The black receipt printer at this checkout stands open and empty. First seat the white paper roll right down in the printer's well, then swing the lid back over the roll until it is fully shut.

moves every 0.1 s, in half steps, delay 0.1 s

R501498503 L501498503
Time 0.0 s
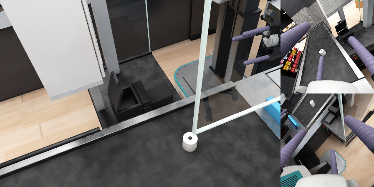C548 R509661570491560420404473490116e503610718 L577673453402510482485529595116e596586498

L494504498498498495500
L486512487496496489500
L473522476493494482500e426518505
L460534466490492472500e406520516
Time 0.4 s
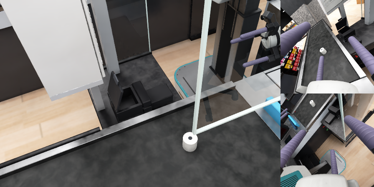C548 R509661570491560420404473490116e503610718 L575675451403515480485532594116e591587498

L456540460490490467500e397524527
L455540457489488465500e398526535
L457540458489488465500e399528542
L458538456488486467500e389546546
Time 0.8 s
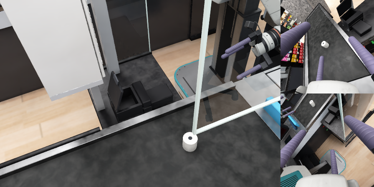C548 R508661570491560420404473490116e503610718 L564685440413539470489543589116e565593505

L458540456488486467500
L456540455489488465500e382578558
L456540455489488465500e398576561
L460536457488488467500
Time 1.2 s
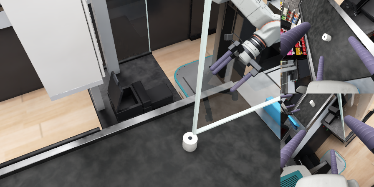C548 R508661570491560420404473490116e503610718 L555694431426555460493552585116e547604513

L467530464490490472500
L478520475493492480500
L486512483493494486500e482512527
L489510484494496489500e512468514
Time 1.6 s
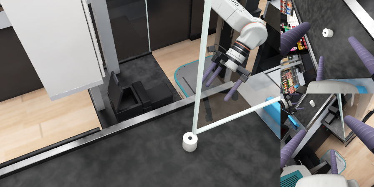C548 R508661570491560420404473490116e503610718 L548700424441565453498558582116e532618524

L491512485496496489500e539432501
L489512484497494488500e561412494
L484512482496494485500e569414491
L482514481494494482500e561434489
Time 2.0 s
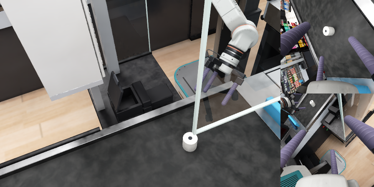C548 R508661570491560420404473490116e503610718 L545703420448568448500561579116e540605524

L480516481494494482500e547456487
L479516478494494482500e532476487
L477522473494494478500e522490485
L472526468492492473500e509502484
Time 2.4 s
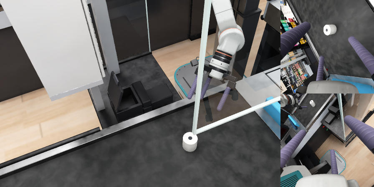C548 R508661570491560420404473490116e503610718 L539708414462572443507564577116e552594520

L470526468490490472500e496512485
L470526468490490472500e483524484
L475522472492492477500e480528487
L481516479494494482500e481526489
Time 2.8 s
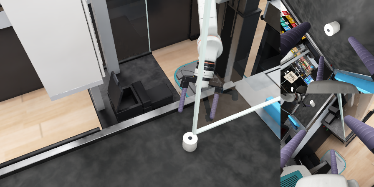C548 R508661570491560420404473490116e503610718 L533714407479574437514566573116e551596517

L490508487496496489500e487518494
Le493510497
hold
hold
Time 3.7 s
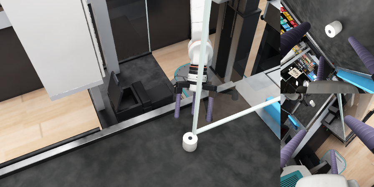C548 R508661570491560420404473490116e503610718 L531716405485574435516567572116e549599516

hold
hold
L499514493505500498500
L496532483512500497500
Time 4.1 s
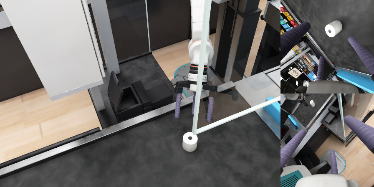C548 R508661570491560420404473490116e503610718 L531716405485574435517567573116e549599516

L496540479515500496500
L497540477516502498500e581516408
L496540479516502498484e573528416
L494546478517500496500e566544417
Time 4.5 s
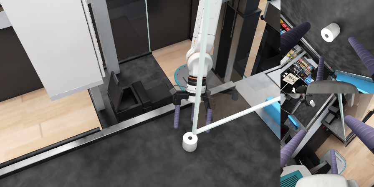C548 R509661570491560420404473490116e503610718 L530725399487582444519557580116e564600499

L493552475519500495461e557562418
L494546478519500497500
L496528483513500499500
L499512493
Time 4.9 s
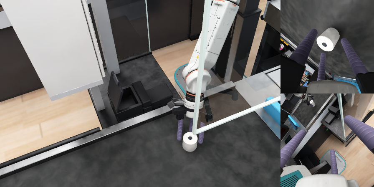C548 R508661570491560420404473490116e503610718 L528736394490589456520545587076e577611482

hold
L500496504500500500500
hold
hold
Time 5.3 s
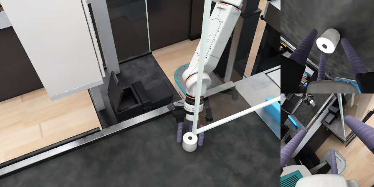C548 R508661570491560420404473490116e503610718 L528737394490590457520544588076e579614480

L504498500500500500460
L504498500500500500460
L502496501500500500460
L501496503498500499460
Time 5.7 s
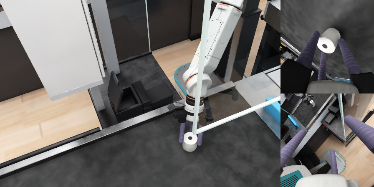C548 R509661570491560420404473490116e503610718 L528737393490590458520543588060e580614479

L501500503498500499490
L501496503500502500490
L498478504497502501490
L498454506495504502500
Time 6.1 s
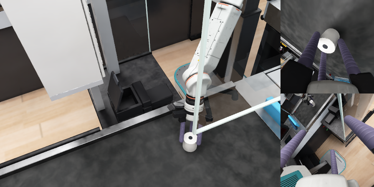C548 R508661570491560420404473490116e503610718 L528736393490590457521544587058e580614479

L489426515489510504490e510450528
L479412528487516505490e509440539
L462428553487524505490e496444544
L446458575489530504500
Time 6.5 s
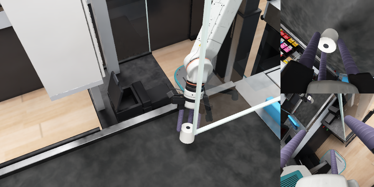C548 R509661570491560420404473490116e503610718 L525721397483586452527551581056e582603486

L438484584491532505500
L434498587495532507500
L436502588495532507500
L438498589495532507500
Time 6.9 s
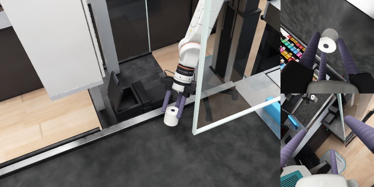C548 R508661570491560420404473490116e503610718 L511719416468582453543557569056e575595497

L437498591495532507500
L437498591493532506500e444496554
L437500591493532506500e440500559
L437500591495532507500e449502552
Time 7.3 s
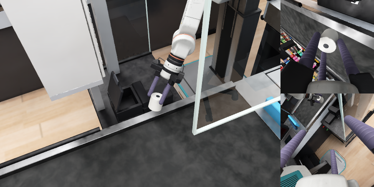C548 R509661570491560420404473490116e503610718 L497719435453578458556563554056e564591509

L438500589495532507500
L441500588495532507500
L446500581495530507500
L453498569496526505500e473508532
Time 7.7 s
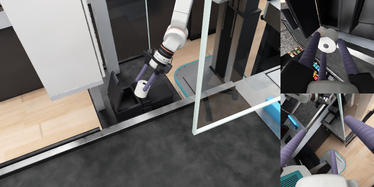C548 R508661570491560420404473490116e503610718 L483720454441574468564567537056e554592520

L465498552497520503500e479508524
L478498536497512503500e489506510
L492498518499506502500e495504502
Le496504498
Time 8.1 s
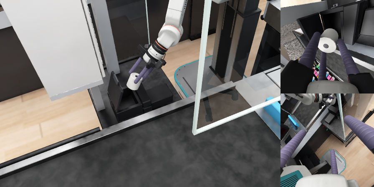C548 R508661570491560420404473490116e503610718 L475720465436572474567569527056e550593526

hold
hold
L489512495502500496500
L475526492503500493500
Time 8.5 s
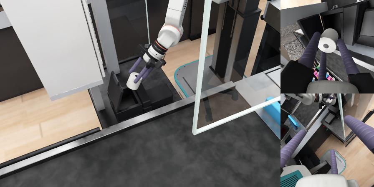C548 R508661570491560420404473490116e503610718 L475720465436572475567569527056e550593526

L466538488505500489500
L462544486506500487500
L471536487505500489500
L480524491504500491500
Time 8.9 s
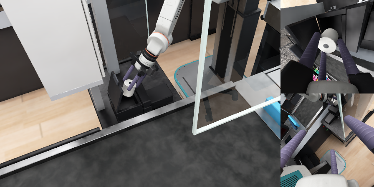C548 R508661570491560420404473490116e503610718 L467729462443579477573561529056e550599515

L485516496503500493500
L485516496502500494500
L481524494504500491500
L477536492504500485500
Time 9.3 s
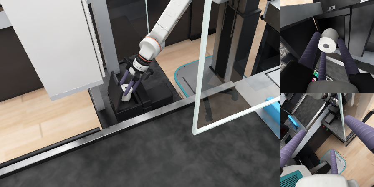C548 R509661570491559420404473490116e503610718 L463734460448583479577556530056e558607497

L481540489507500483500
L487540494506500485500
L492536499505500489500
L493530501503500493500
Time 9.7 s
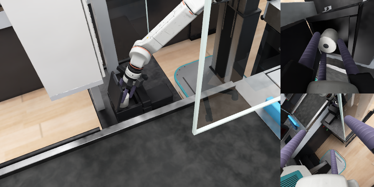C548 R508661570491560420404473490116e503610718 L459744458459590483583545533056e562623484

L496526500502500494500
L497522501502500496500
L500516500
L499506502
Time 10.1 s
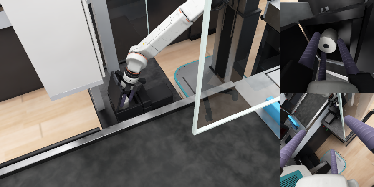C548 R508661570491560420404473490116e503610718 L457750458462591485585540534056e558631483

hold
R502500501 L501502503500500500500
hold
hold
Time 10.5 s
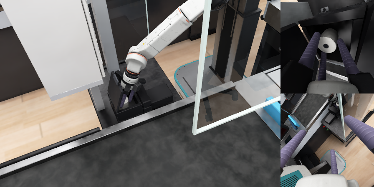C548 R509661570491560420404473490116e503610718 L457750458463592485585540534056e558631483

L500502500500500500510
L500500500500500500507
L506484502
L513464506
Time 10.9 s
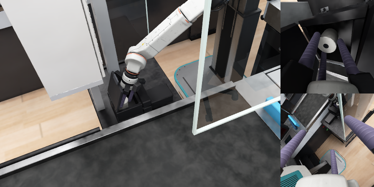C548 R508662570491560420404473490116e503610718 L457749458463592485585539534063e558631483

L522442509499500502500e531462494
L529430514498500504481e543454492
L531420513495500511500e552444496
L531416513493500517477
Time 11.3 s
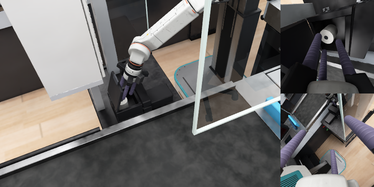C548 R509661570491560420404473490116e503610718 L462737459461591484584542534044e564623482

L526408511491500520500
L512402507491500522492e538426529
L488404497491500522500
L466410488492500523497
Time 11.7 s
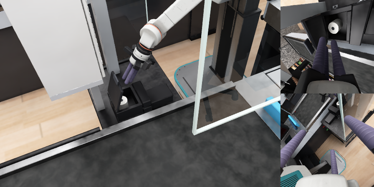C548 R509661570491560420404473490116e503610718 L466717461447582478576558530020e576605487

L453424482494500519500
L453438482494500515500e492496508
L464454487495500511500
L478468491496500509500
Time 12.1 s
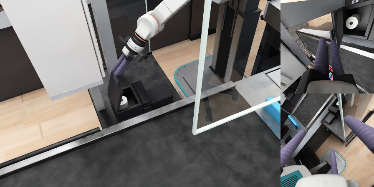C548 R508662570491560420404473490116e503610718 L456702457436573475568568527017e576599491

L490482498
L497490501
hold
hold
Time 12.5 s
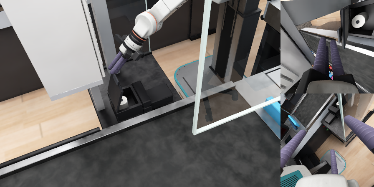C548 R509661570491560420404473490116e503610718 L453698456434571474566571526017e575598493

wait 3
L503498503
hold
hold
L490510498
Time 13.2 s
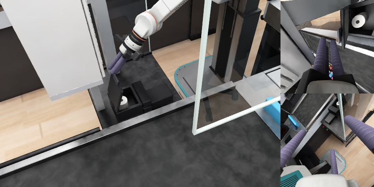C548 R509661570491560420404473490116e503610718 L453698456434571474566571526017e575598493

L479522493
L472530490
L473530491
L494524498e474516504
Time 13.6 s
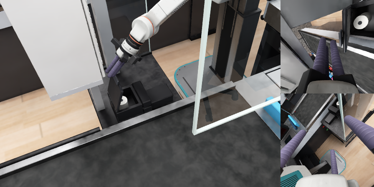C548 R508661570491560420404473490116e503610718 L449703455434571474566571526017e571602492

L517514507e484492517
L528508512e489484519
L530512515e504496500
L536520518e535518463
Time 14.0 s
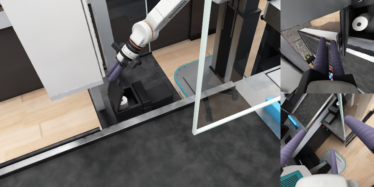C548 R509661570491560420404473490116e503610718 L450707455434571474566571526017e567601495

L539522515e553534442
L540520513e560546436
L539524515e561558435
L540528519e559568438
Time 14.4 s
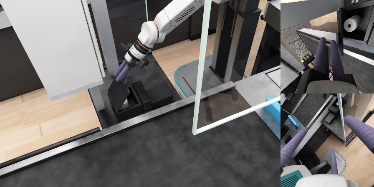C548 R508661570491560420404473490116e503610718 L458712458434571474566571526017e579608483

L538534518e555578443
L538544518e553590447
L537552516e550594454
L533556514e539592465
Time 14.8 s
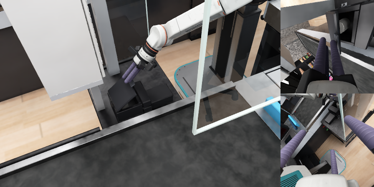C548 R509661570491560420404473490116e503610718 L466720462435571474566571526017e593625470

L526552511e530578476
L517540507e517560486
L509530504e510542491
L505526504e500530496
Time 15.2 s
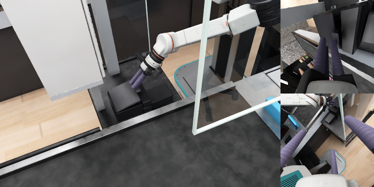C548 R509662570491560420404473490116e503610718 L472731463435571474566571526017e600642465

L502524505e497530497
L502522505e502528496
L505526504e499524497
hold
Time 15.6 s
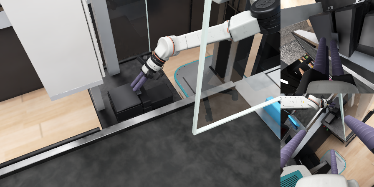C548 R509661570491560420404473490116e503610718 L472735463434570473565571526016e602648464

hold
L503518503
hold
L505510504
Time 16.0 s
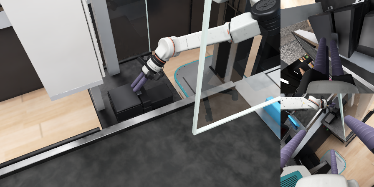C548 R509661570491559420404473490116e503610718 L472736463434570473565572526015e602650463

L510492507
L519464511501500498519
L532430516
L549412523500500500540
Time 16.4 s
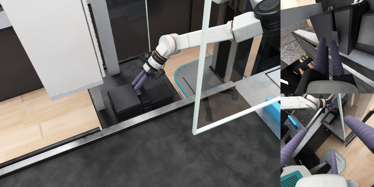C548 R508662570491560420404473490116e503610718 L475731464434570473566571526017e605649463

L561414526500500500540
L564424528501500498540
L559434525501500498540
L549444523500500500540
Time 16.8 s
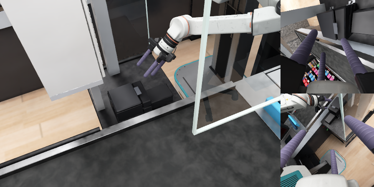C548 R509661570491560420404473490116e503610718 L488714470434571473566571526088e622650464

L536460518500500500518
L521476511
L510488507
hold
